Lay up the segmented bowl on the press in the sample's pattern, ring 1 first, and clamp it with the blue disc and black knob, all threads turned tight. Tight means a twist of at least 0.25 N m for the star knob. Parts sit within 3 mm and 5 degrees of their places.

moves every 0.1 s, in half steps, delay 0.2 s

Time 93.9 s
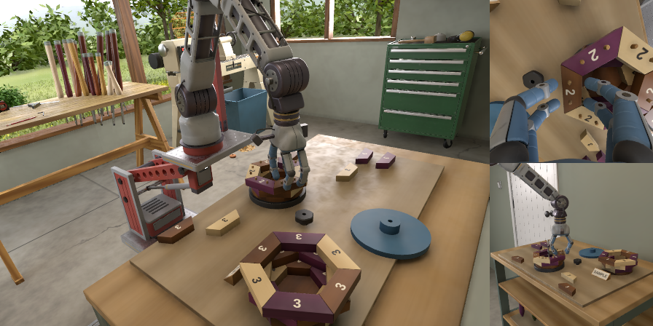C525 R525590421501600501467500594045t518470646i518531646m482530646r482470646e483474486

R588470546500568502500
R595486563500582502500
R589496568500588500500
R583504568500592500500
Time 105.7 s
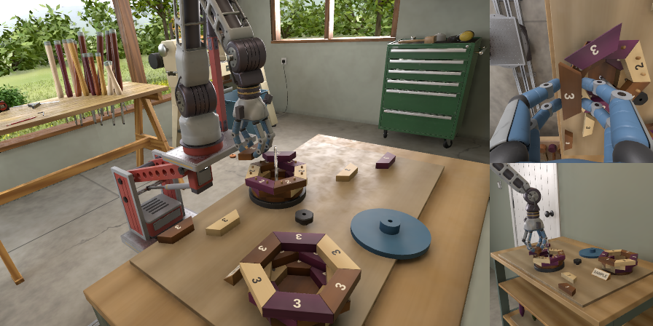C525 R503584449500600501577500437027t518478646i518521646m482522646r482479646e466461511

Ri500485495m500484494r500517494
Rt500511496
hold
Rm500484495
hold
R500502500500502500500
R502508502
R504514502498504500500
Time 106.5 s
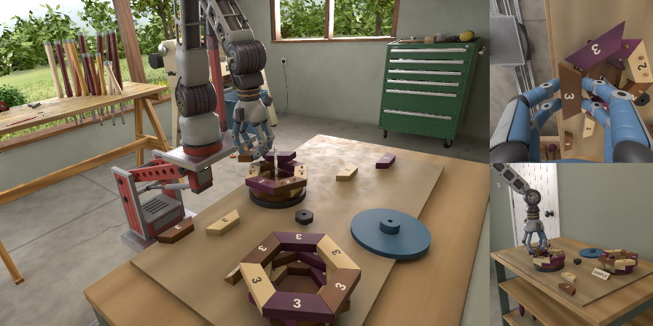C525 R503584449500600501577500437027t518478646i518521646m482521646r482479646e466461510

R504518500
R504518498
R504518498
R502514498
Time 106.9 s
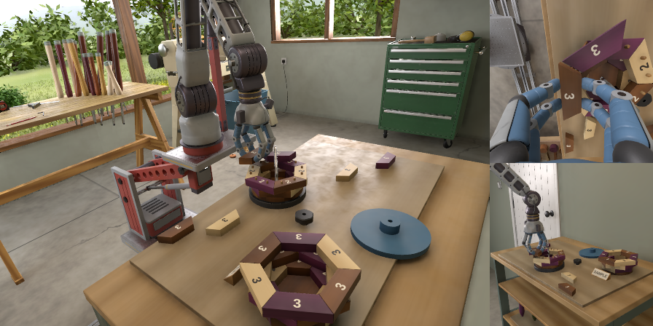C525 R504587449500600500576500435027t518478646i518521646m482521646r482479646e468462509

R500514498
R500514500
hold
hold
